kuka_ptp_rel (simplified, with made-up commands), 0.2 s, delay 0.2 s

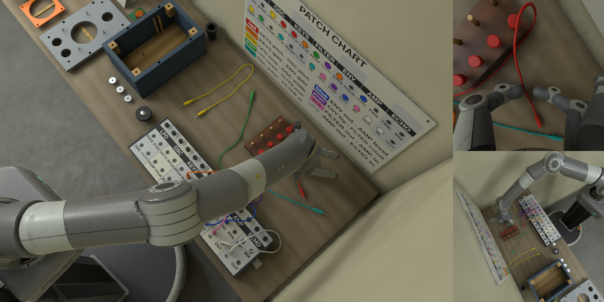R joints 49 70 33 68 159 -49 -127, 703 -340 22, 20 4 -98, 57 -81 9, 15, tips 0 -20 158, 30 123 158, 0 18 160, -30 121 160. Torso joints 874. Base. Camera 311 -425 1184, 23 22 -95, 66 -75 -2

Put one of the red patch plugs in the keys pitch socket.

PTP_REL {A1 2.31, A2 -1.30, A3 4.01, A4 1.20, A5 -2.76, A6 -2.85, A7 2.91}
GRIP(16.3)
SET_torso({t1 1.2})
